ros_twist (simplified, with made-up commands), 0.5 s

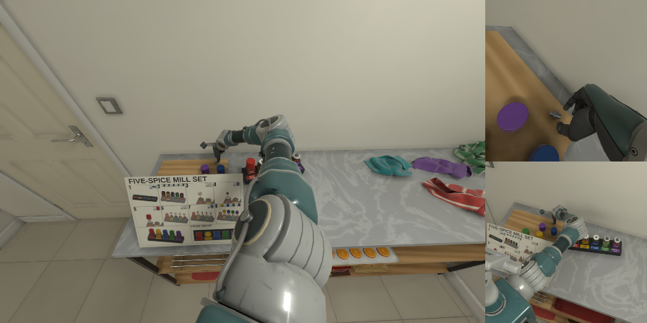R 456 -678 52, 5 9 -99, 68 -74 -3, 15, tips 15 25 124, 15 68 126, 6 43 74, -10 40 66, -21 39 60. Base. Head -70 45. Camera 80 -84 708, 24 -66 -71, -94 -34 0

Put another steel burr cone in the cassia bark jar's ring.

twist: {linear: {x: 0.029, y: 0.023, z: 0.000}, angular: {x: -0.48, y: 0.52, z: 0.02}}
gripper: {position: 0.016}
thumb: {thumb_x: 0.000, thumb_y: 0.000, thumb_z: 0.000}
index: {index_x: 0.000, index_y: 0.000, index_z: 0.000}
middle: {middle_x: 0.000, middle_y: 0.000, middle_z: 0.000}
ring: {ring_x: 0.000, ring_y: 0.000, ring_z: 0.000}
little: {little_x: 0.000, little_y: 0.000, little_z: 0.000}
cmd_vel: {linear: {x: 0.000, y: 0.000}, angular: {z: 0.000}}
head: {pan: 0.00, tilt: 0.00}
